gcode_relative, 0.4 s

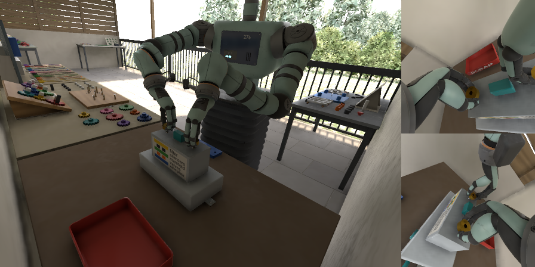R 570 21 943, 0 0 -100, 37 93 0, 21, tips 13 22 104, 20 56 105, 5 55 105. L 589 140 943, 0 0 -100, -95 -32 0, 22, tips 13 -21 104, 21 -56 106, 5 -55 105. Base. Camera 953 400 1185, -75 -49 -44, -58 81 7

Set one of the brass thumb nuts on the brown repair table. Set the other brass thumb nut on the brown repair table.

T1 G91 G1 X0.0 Y0.0 Z5.2 A0.0 B0.0 C0.0 S6.8
T2 G91 G1 X0.2 Y0.4 Z4.8 A0.0 B0.0 C0.0 S6.8
